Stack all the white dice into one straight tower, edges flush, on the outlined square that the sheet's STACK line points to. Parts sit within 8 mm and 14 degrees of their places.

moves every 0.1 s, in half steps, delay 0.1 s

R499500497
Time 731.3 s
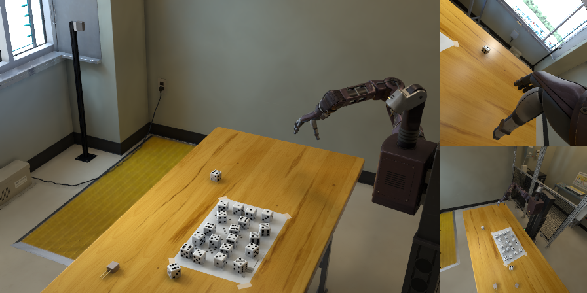C528 R592757766500600500416500554080t513490603i518589604m503590605r489590602l476588586e675711778

B500502500
B499507499
B498513499
B497520498
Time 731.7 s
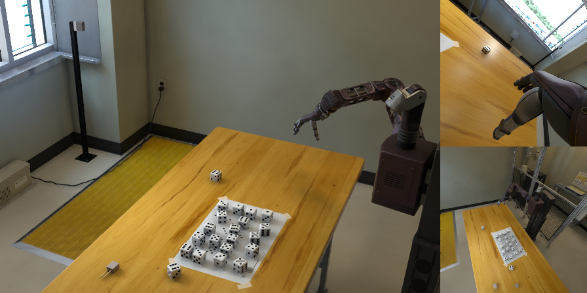C528 R591757764500600500416500554080t513490603i518589604m503590605r489590602l476588586e674711775

B495527498
R500498496 B494534497
B494540496
B493544496
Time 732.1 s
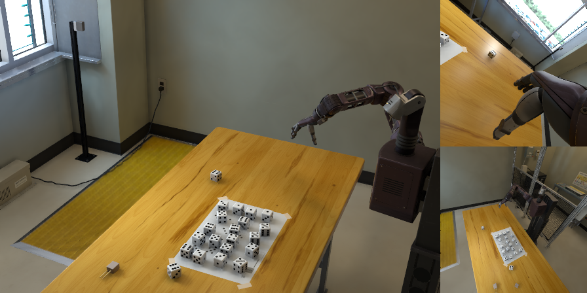C528 R586757751500600500416500555080t513490603i518589604m503590605r489590602l476588586e669711762

B492549496
B492554495
B491558494
B490562494
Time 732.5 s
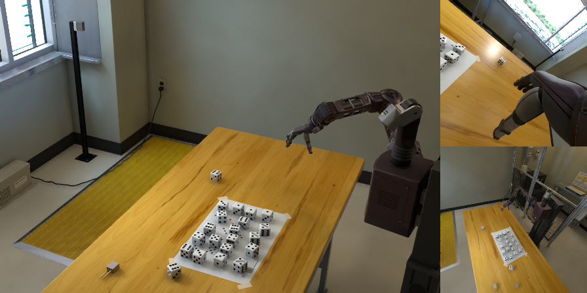C528 R578757730500600500417500556080t513490603i518589604m503590605r489590602l476588586e662711740

B490565495
B490568494
B489570494
B489569494
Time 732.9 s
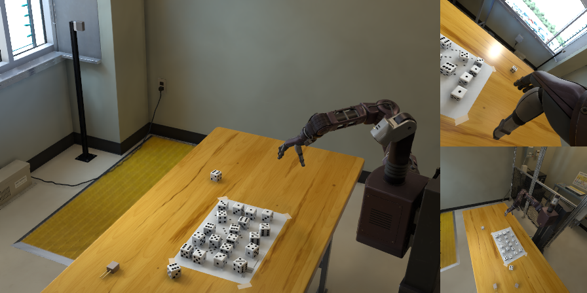C528 R567757704500600500418500557080t513490603i518589604m503590605r489590602l476588586e651711713

B489571494
B489571493
B489569494
B489568494
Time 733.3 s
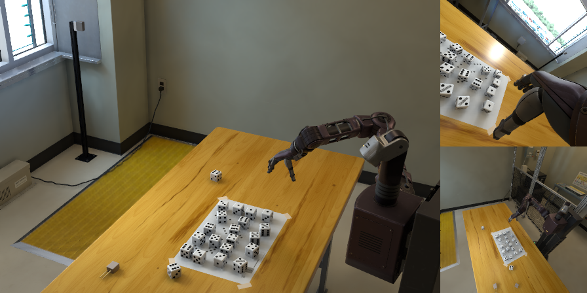C528 R555757677500600500419500559080t513490603i518589604m503590605r489590602l476588586e639711684

B490565494
B490562494
B491560495
B492556495
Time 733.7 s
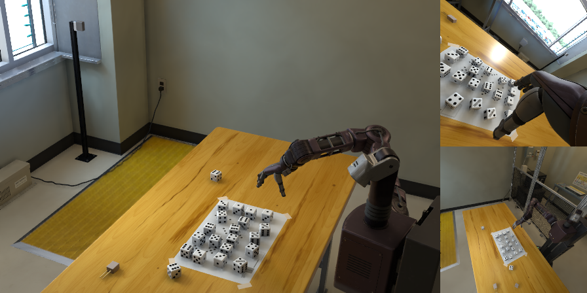C528 R544757653500600500420500560080t513490603i518589604m503590605r489590602l476588586e628711659

B492551495
B492546496
B493542496
B495535497
